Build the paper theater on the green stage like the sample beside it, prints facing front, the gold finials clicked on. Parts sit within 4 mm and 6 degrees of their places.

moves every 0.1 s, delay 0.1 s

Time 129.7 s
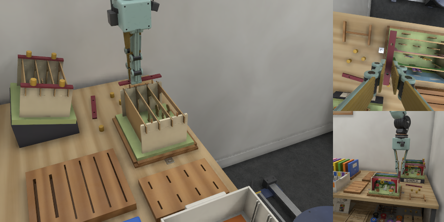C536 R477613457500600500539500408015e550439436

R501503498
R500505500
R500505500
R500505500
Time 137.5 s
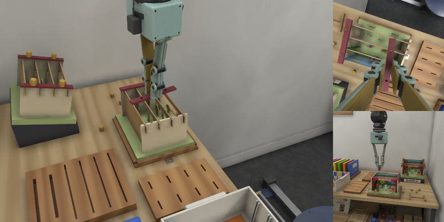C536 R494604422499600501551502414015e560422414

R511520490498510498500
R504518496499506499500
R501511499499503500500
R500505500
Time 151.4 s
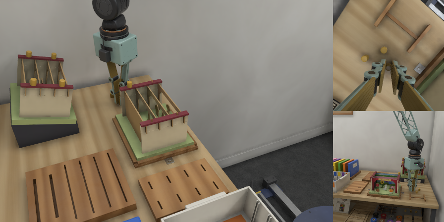C536 R461648478500600500580500440014e535475451

R500492500
R500485500
R500476500
R501470499
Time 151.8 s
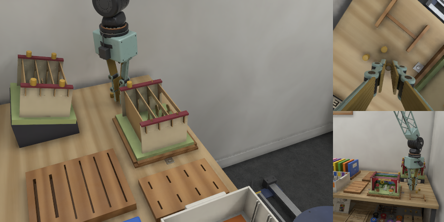C536 R461645478500600500580500440014e536472451

R505462497
R509457494
R517456488
R523461484499500499500
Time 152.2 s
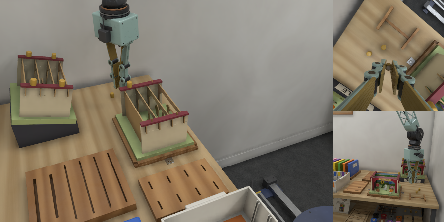C536 R463629477499600501580501440014e541459448

R530467480
R533472477
R534478476
R533483477
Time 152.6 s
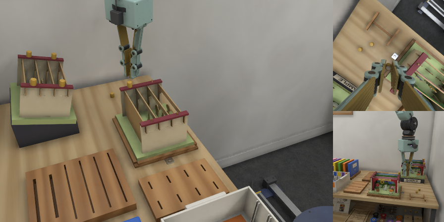C536 R475614469498600501580502440014e551441443

R527492481
R521500486
R512508492
R505510497
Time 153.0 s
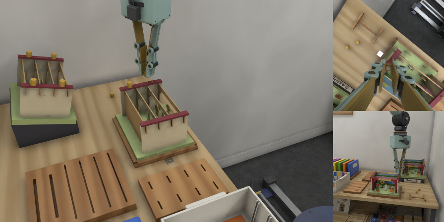C536 R486609461498600501580502440014e557431438

R501507499
hold
hold
R502501503
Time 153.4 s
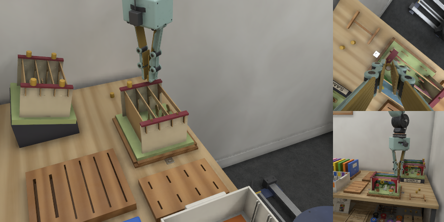C536 R488612460500600500580500440014e556433438

R505501505
R505501506
R503500505
R502501503
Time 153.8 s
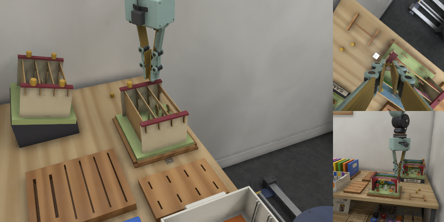C536 R490612461500600500580500440014e556432440

hold
R500503500
R500505500
R500506500
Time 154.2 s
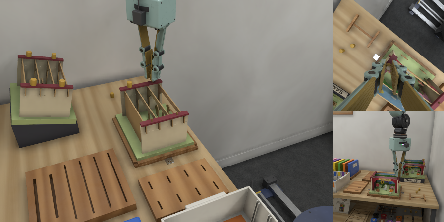C536 R490613462500600500580500440014e556433440

R500506500
R500507500
R500507500
R500507500
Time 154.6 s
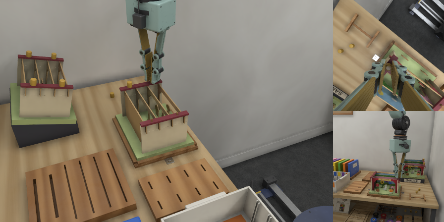C536 R490615462500600500580500440014e555434441

hold
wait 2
R501503500
R500501500500500500510
R500500500500500500508
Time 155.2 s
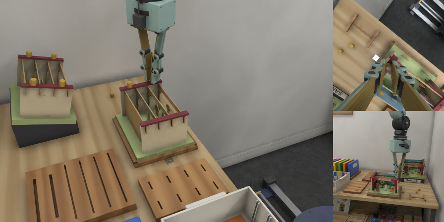C536 R490615462500600500580500440014e555434441

hold
hold
R500498500
R500489500
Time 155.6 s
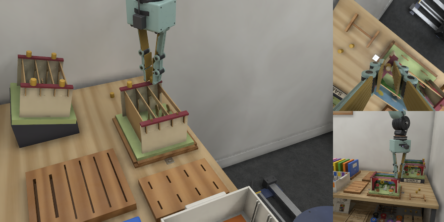C536 R490615462500600500580500440022e555434441

R499479501500500500510
R497477504500502500500
R492483508500503499500
R485495515500503499500
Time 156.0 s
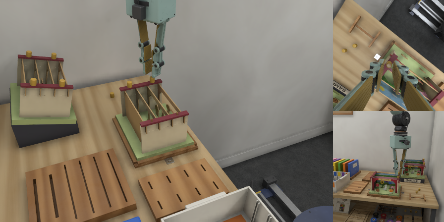C536 R490608463499600500579501439024e559430440

R479508521500504500500
R475521525500506500500
R473528528500506500500
R472531529501506501500
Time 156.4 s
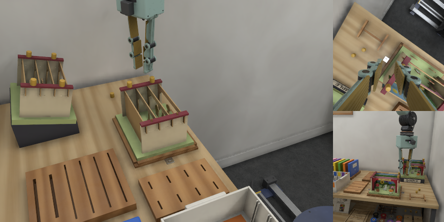C536 R481610471501600500575499434033e554437445

R472533528501507502500
R474535526501507502500
R478538523501506502500
R483539518501506502500
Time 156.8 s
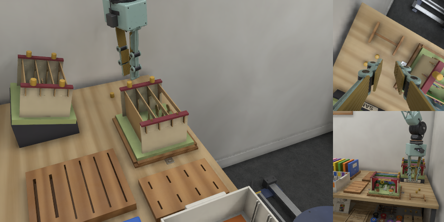C536 R469624483502600499568498427033e545455453

R488537512501505502500
R494530506502504503500
R498522502502503503500
R500512500
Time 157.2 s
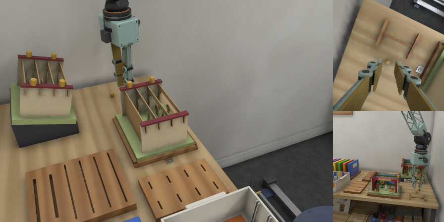C536 R464639489501600499562498422033e539470458

hold
hold
hold
R500507500
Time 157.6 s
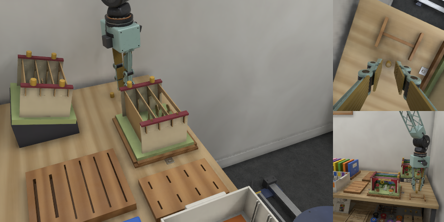C536 R464642489500600500561500421032e539471458

R500513500
R499515500
R499511500
R500505500500500500500
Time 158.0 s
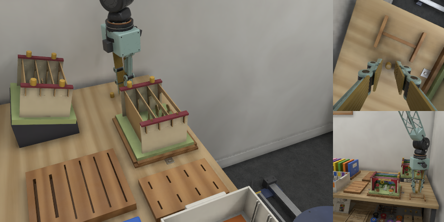C536 R464647489500600500561500421033e537475458

hold
hold
R500500500500500500468
hold
hold
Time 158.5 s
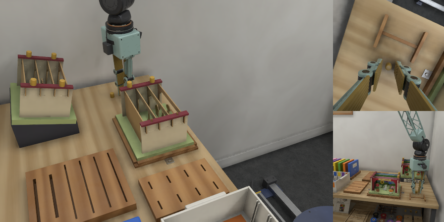C536 R464648489500600500561500421033e537476458

hold
hold
hold
R500499500
R500492500
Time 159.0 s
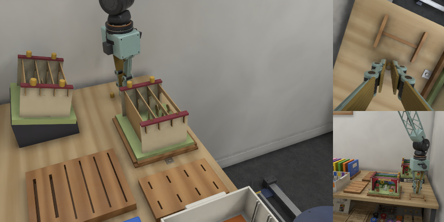C536 R464648489500600500561500421014e537476458

R500482500
R500471500
R500462500
R501454499
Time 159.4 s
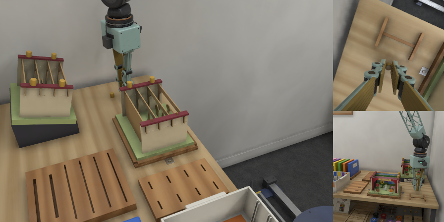C536 R464641489499600500561501421014e539470457

R501449496
R504450486
R508455474
R512466462
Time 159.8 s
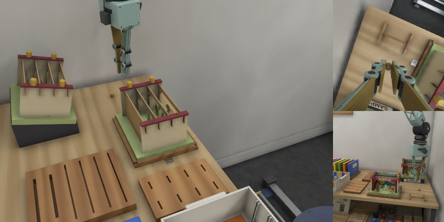C536 R464620486499600500561501421014e546455453

R514477454
R515486449
R516491447
R516494447
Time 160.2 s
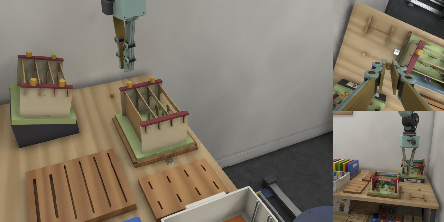C536 R470608468499600501561502421014e551440441

R516495447
R517495447
R517495447
R517496447
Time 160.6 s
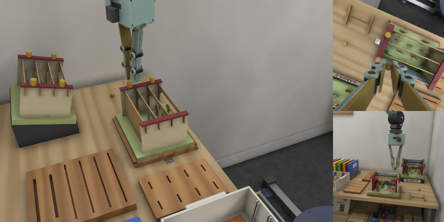C536 R478605445499600501561502421014e554431427

R516497447
R516500448
R515504451
R512511461
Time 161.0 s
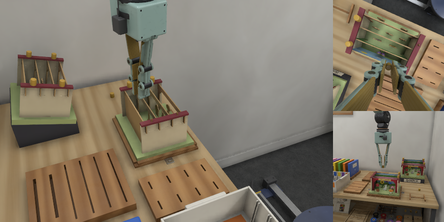C536 R484604425499600501561502421014e557425413

R508517473
R504518486
R502514495
R501508499
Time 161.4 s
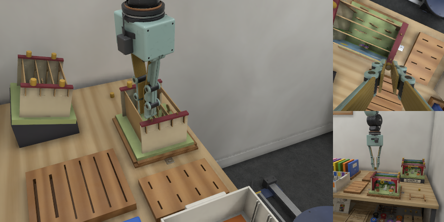C536 R489610409500600501561501421014e554427405

hold
hold
hold
R502501501
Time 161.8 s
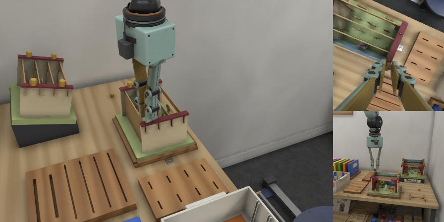C536 R489612409500600500561500421014e553428406

R504501503
R504500504
R504500503
R503501502
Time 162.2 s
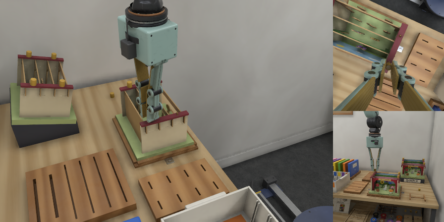C536 R490612410500600500561500421014e554428406

R502501502
R501503501
R500505500
R500506500
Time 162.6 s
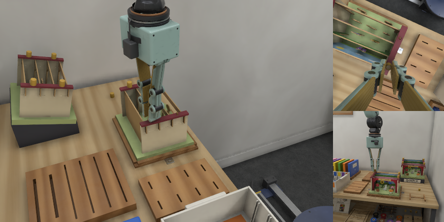C536 R491613411500600500561500421014e554428407

R500506500
R500507500
R500508500
R500508500
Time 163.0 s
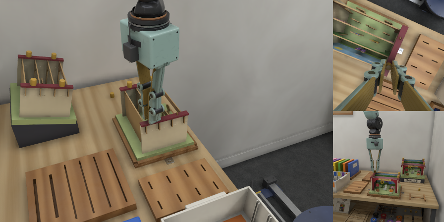C536 R491614411500600500561500421014e553429407

hold
hold
R500503500
R500500500500500500510
